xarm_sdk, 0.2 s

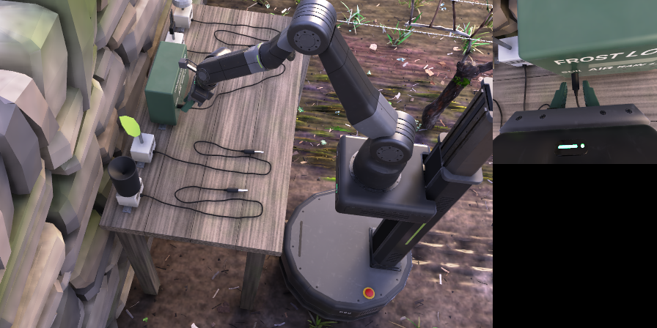R 688 -142 81, 49 9 -87, -2 -99 -11, 30. Base. Camera 444 813 1334, 2 -52 -86, -99 -11 5
arm.set_servo_cartesian([688.3, -142.1, 81.5, -172.9, -29.0, -4.4])
arm.set_gripper_position(232)
base.move(0.0, 0.0, 0.0)

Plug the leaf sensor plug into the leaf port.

arm.set_servo_cartesian([667.1, -139.2, 97.7, -172.9, -28.9, 1.6])
base.move(-0.1, 0.0, 0.0)
